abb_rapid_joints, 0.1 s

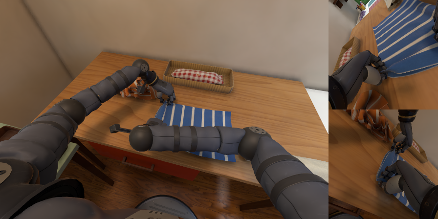R joints 59 -5 -95 101 22 -103 100, 390 142 856, 2 1 -100, 100 1 2, 1, tips 17 42 122, 22 58 125, 4 58 125, -13 54 121, -27 56 109. L joints 53 32 -54 74 87 -70 -56, 583 135 854, 0 -2 -100, -15 99 -2, 4, tips 15 -40 122, 21 -58 124, 4 -60 124, -12 -57 122, -28 -60 110. Torso joints 703. Base. Head 15 52. Camera 121 19 1407, 60 16 -79, 26 -97 0
T_ROB_R: MoveAbsJ [59.4,-4.8,-94.5,101.1,22.0,-102.7,100.0], vmax, fine, tool0;
T_ROB_R: g_MoveTo 1.4;
T_ROB_R: Set_thumb [17.3,41.7,122.2];
T_ROB_R: Set_index [21.6,58.2,124.9];
T_ROB_R: Set_middle [3.7,58.0,124.6];
T_ROB_R: Set_ring [-13.0,54.2,121.4];
T_ROB_R: Set_little [-27.2,55.8,109.2];
T_ROB_L: MoveAbsJ [52.8,32.1,-53.5,73.6,87.2,-70.2,-55.6], vmax, fine, tool0;
T_ROB_L: g_MoveTo 4.2;
T_ROB_L: Set_thumb [15.5,-39.6,122.4];
T_ROB_L: Set_index [20.8,-57.9,123.6];
T_ROB_L: Set_middle [4.3,-59.8,124.4];
T_ROB_L: Set_ring [-12.5,-57.1,121.6];
T_ROB_L: Set_little [-28.0,-59.8,109.6];
Set_torso [702.9];
Set_base [0.0,0.0,0.0];
Set_head [14.9,52.0];

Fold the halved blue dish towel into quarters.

T_ROB_R: MoveAbsJ [59.3,-4.8,-94.5,100.8,22.1,-102.4,99.9], vmax, fine, tool0;
T_ROB_R: g_MoveTo 0.0;
T_ROB_R: Set_thumb [18.3,62.4,112.5];
T_ROB_R: Set_index [20.2,44.7,119.6];
T_ROB_R: Set_middle [4.1,51.2,121.6];
T_ROB_R: Set_ring [-12.8,54.3,121.5];
T_ROB_R: Set_little [-27.2,55.7,109.2];
T_ROB_L: MoveAbsJ [52.8,31.5,-53.8,73.0,86.7,-70.0,-55.6], vmax, fine, tool0;
T_ROB_L: g_MoveTo 0.0;
T_ROB_L: Set_thumb [17.5,-56.6,115.4];
T_ROB_L: Set_index [20.8,-49.9,121.6];
T_ROB_L: Set_middle [4.3,-54.8,122.4];
T_ROB_L: Set_ring [-12.5,-56.9,121.6];
T_ROB_L: Set_little [-28.0,-57.8,109.6];
